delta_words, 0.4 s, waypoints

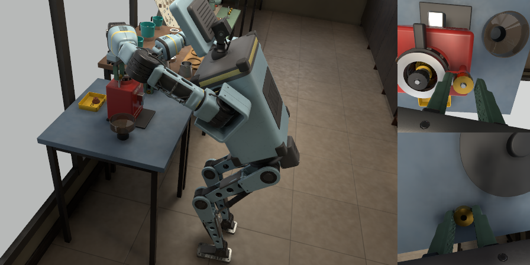R -179 1062 1789, 0 100 -1, -97 0 23, 26. L -283 819 1494, 0 100 -1, -38 -1 -92, 33. Base. Camera 1837, 5 59 80, 100 -9 0

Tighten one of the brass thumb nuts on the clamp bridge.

R right 0 close 26 L right 0 ccw 55 B500500500
